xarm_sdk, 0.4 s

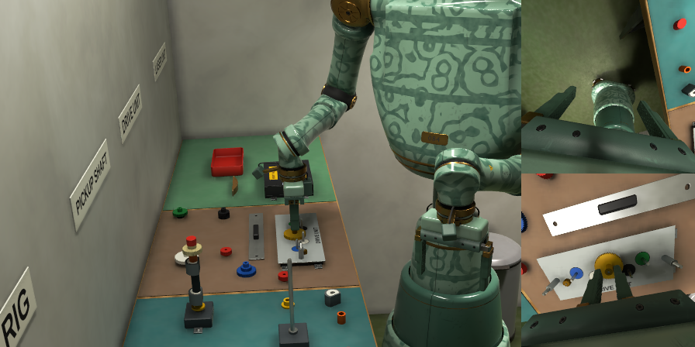R 214 -324 51, 1 1 -100, -82 -57 -1, 21. L 388 136 125, 0 0 -100, 0 -100 0, 110. Base. Camera 1496 508 808, -75 -54 -38, -57 82 -6
right.set_servo_cartesian([214.0, -324.4, 50.7, -179.5, 0.2, -55.3])
right.set_gripper_position(164)
left.set_servo_cartesian([388.4, 135.9, 124.6, -180.0, 0.0, 0.0])
left.set_gripper_position(850)
base.move(0.0, 0.0, 0.0)

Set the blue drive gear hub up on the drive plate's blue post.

right.set_servo_cartesian([282.6, -330.0, 75.1, -179.5, 0.4, -55.2])
right.set_gripper_position(254)
left.set_servo_cartesian([388.4, 135.8, 124.7, -180.0, 0.0, 0.0])
